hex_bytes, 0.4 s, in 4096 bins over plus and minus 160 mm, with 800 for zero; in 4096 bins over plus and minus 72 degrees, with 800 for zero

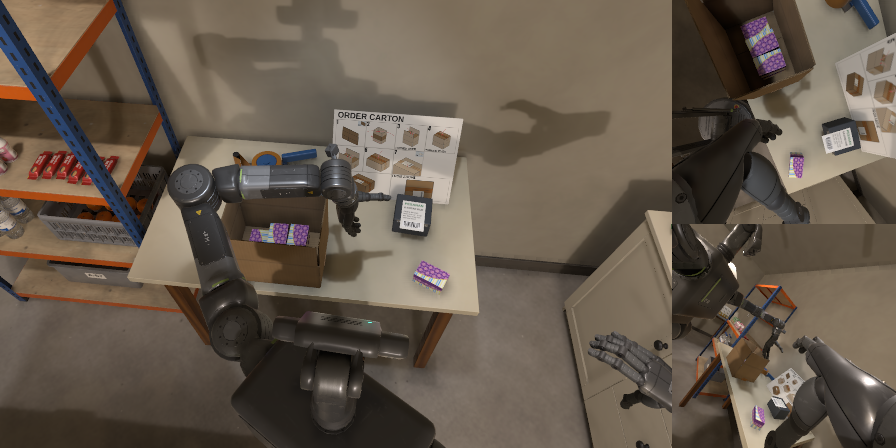R 518 875 250, -57 71 42, -57 -71 42, 96, tips 15 -36 106, 21 130 107, 4 131 108, -12 131 105, -30 124 85. L 91 924 689, 79 56 24, 58 -82 0, 96, tips 15 16 121, 21 -109 122, 4 -110 123, -12 -111 120, -28 -108 99. Base. Camera 2047, 0 82 57, 100 0 0

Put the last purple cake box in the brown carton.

7F57F9800800800800000800800800800800800800800800800800800800800800563AE1BC78049B4498000800800800800800800800800800800800800800800800800800800
